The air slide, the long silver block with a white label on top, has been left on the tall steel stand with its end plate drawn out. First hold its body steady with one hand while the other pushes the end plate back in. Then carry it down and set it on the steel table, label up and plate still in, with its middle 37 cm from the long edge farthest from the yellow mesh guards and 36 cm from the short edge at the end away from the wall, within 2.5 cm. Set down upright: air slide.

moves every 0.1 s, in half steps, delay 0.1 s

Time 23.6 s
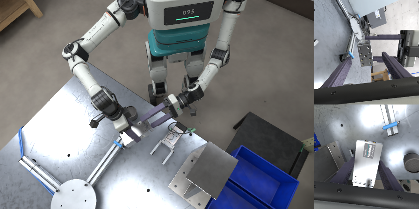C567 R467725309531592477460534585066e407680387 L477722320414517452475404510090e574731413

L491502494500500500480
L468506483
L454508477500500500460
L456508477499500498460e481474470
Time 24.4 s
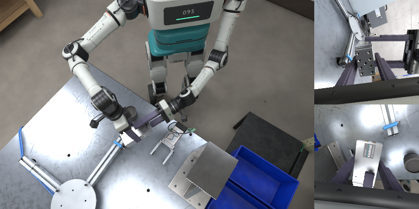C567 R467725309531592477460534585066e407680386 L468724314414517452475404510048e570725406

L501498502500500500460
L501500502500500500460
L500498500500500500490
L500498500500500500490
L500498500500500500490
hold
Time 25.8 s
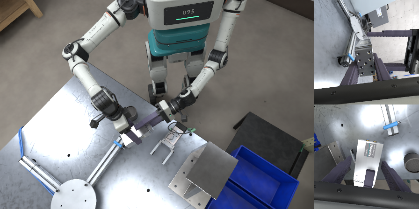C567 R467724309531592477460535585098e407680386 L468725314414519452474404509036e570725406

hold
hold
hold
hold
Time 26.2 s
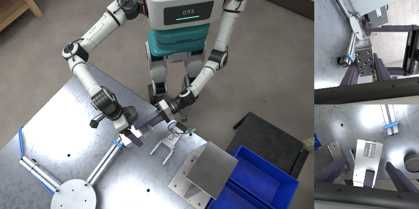C567 R467724309532592477460535585116e407680387 L468725314414518452474404510036e570725406

R498500501
R498502501501498502500 L501494502492502499500
R498502504501496509500 L500496500479504491500
R498504504502494513500 L500496500465506483500
R498504504502494516500 L501494502459508481500
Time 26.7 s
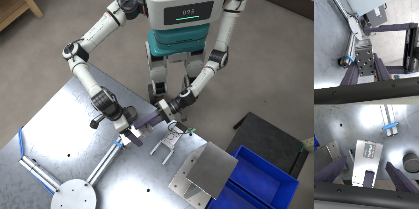C567 R467725310529593478458533584116e408680386 L468724314414518453471406516036e570725406

R495504504504494519500 L501494502454510477500
R495504504505496521500 L502496499450510475500
R497502502504498522500 L500496500448510473500
R495500504505500524500 L503496500447510472500
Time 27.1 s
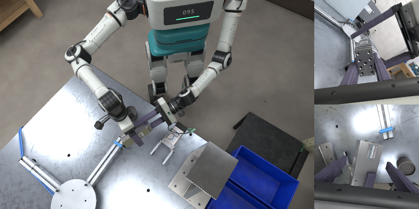C567 R466726310517597482450524583116e411679382 L468724314414518453458423548036e574723403

R494498502505502524500 L501494502446510473500
R494498502505504524500 L501496502446510473500
R495496504505504521500 L501496502450510475500
R494494505507504520500 L501494502452510475500
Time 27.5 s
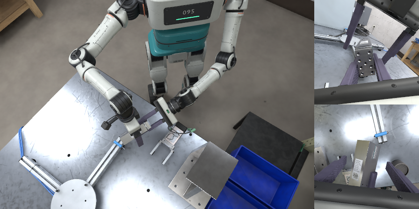C567 R464726311500599486448512585116e417677376 L468725314414518452449459576036e579721399

R494494505507506517464 L501496502458510479500
R496494505505506514500 L498494501463508483500
R495496504504506509500 L502496499473504487500
L501496502488502494500
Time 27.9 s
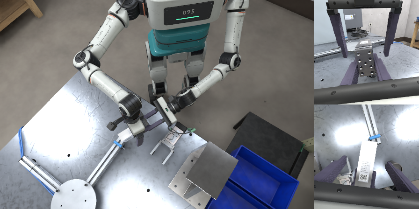C567 R463725311487599491451502587116e423675372 L468724314414518452451494587036e582717396

R501498502
hold
R501498502500500500460
R500498500500500500460
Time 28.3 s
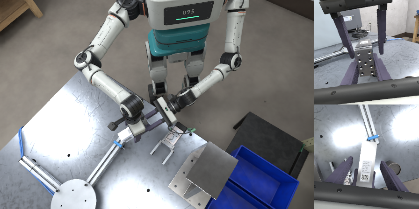C567 R463725312485599492452500588080e424675371 L468724314414519452451500587036e583717396

R500500500500500500460
R501500502500500500460
hold
hold
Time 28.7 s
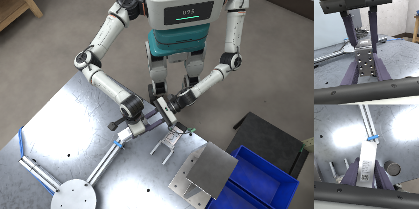C567 R463725312485599492452500588040e424675371 L468724314414518452451500587036e583717396

hold
hold
hold
hold
L500496500498500501534
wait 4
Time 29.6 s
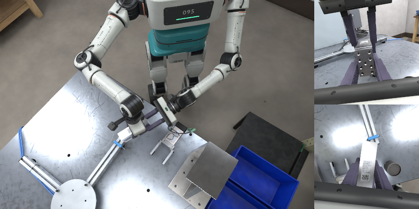C567 R463725312485599492452500588036e424675371 L468724314414518452451500587044e583717396

hold
R488494494 L510502507500500500530
R461498484 L528498514
R433504479500498500500 L545492524
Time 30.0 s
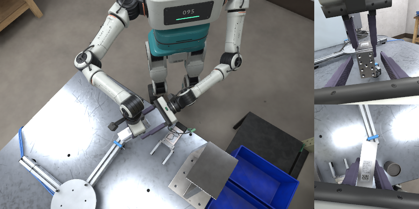C567 R462726311485598492452500588036e424675371 L468724315414517452452500587091e583717396

R412508480498496501500 L555490532
R398508485497490502500 L556488533
R391510493494484505500 L551490530
R392514497493478507500 L543492526
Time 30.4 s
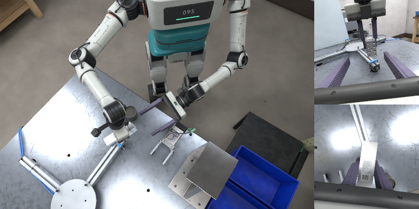C567 R444728307484598491448500586036e416675376 L479721321414518452451500587100e594722401

R394518503493476507500 L534492520
R398524505493478507500 L524494512
R400534508495478506500 L510498507
R410548508495476506500
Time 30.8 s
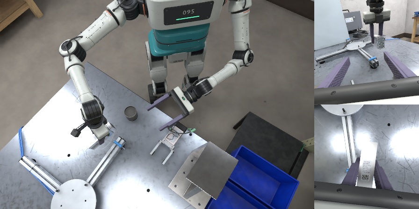C567 R420733307481597482435501576036e405675388 L487720325414518452451500587100e601723405

R421564507493478507500
R442572505495480506500
R465572503496484505500
R483564500498492504500
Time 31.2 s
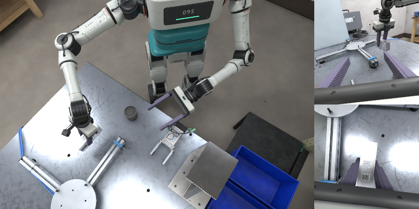C567 R403748308480595475423501563036e398677397 L487720325414518452452500587100e602723405

R494550502
R501530502e504502495
R503510500
hold
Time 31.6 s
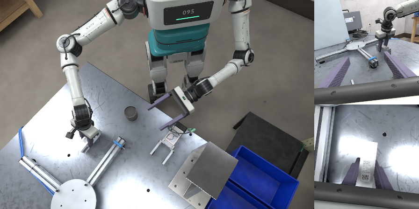C567 R400760308479594473420499560036e399680398 L487720325414518452452500587100e601723405

hold
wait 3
R500492503
hold
R501492502
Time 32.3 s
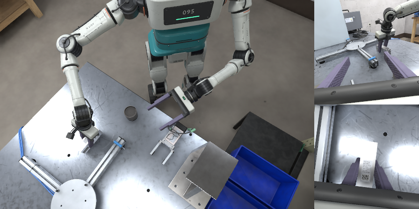C567 R401760308479594473420500561036e399680398 L487720325414518452452500587100e601723405

hold
hold
R501504502
R501512502
R501516502
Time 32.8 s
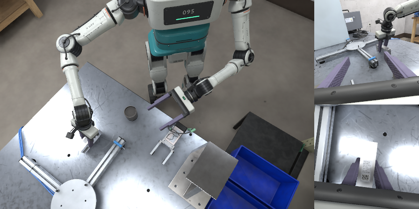C567 R401760308479594473420500561036e399680398 L487720325414518452452500587100e601723405

R501512502
R501508502
R501504502
hold
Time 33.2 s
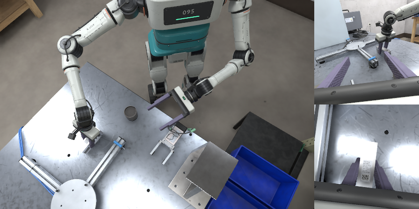C567 R401764308479594473420500561036e399681397 L487720325414518452452500587100e601723405

R500500503502498499500
hold
hold
hold
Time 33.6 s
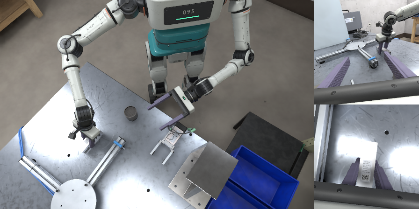C567 R401764308479594472420500560036e399681397 L487720325414518452452500587100e602723405

hold
hold
R500504503
hold
hold
R498504501502500499524
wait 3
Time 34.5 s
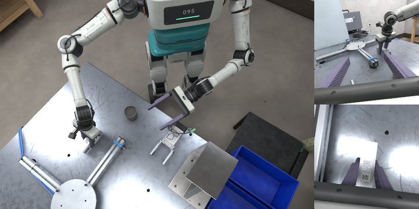C567 R400764308479594472420500560044e399681398 L487720325414517452452500587100e601723405

R503498500502500499530
R506480505
R511456512
R514432519
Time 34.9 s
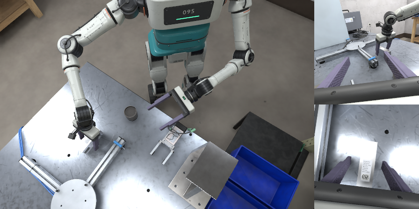C567 R401763308480594473420500560090e399681398 L487720325414518452452500587100e601723405

R519414526
R519412526
R518422522
R515436517
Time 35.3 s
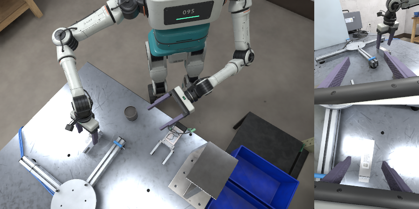C567 R405744314480594472420500560090e394674404 L487720325414517452452500588100e602723405

R511452515
R507470510
hold
hold
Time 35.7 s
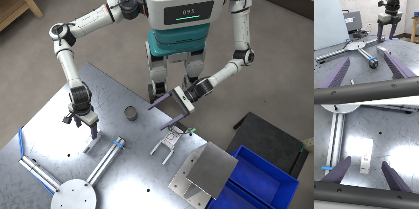C567 R407735317480594473420500560090e394672405 L487720325414517452452500588100e602723405

hold
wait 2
R500500497
hold
hold
